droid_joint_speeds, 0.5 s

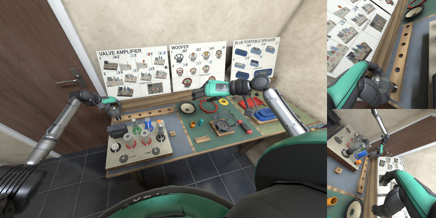R joints -10 47 22 119 88 -66 -72, 432 -305 241, 52 7 -85, 28 93 24, 61, tips 15 8 124, 24 85 125, 6 85 125, -10 40 66, -21 39 60. L joints 42 23 -31 68 55 -64 -32, 597 157 92, 0 0 -100, -70 72 0, 44, tips 15 -16 124, 24 -76 125, 7 -75 125, -10 -40 66, -21 -39 60. Torso joints 365. Base. Head -14 46. Camera 89 -20 602, 66 -17 -74, -25 -97 1

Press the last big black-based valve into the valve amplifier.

[0.00, 0.00, 0.00, 0.00, 0.00, 0.00, 0.00, 0.36, 0.000, 0.000, 0.000, 0.000, 0.000, 0.000, 0.000, 0.000, 0.000, 0.000, 0.000, 0.000, 0.000, 0.000, 0.000, 0.00, 0.00, 0.00, 0.01, 0.00, -0.01, 0.01, 0.73, 0.004, -0.058, -0.016, -0.003, 0.025, -0.006, -0.001, 0.027, -0.008, 0.001, 0.000, -0.010, 0.002, -0.002, -0.008, 0.000, 0.000, 0.000, 0.000, 0.00, 0.00]
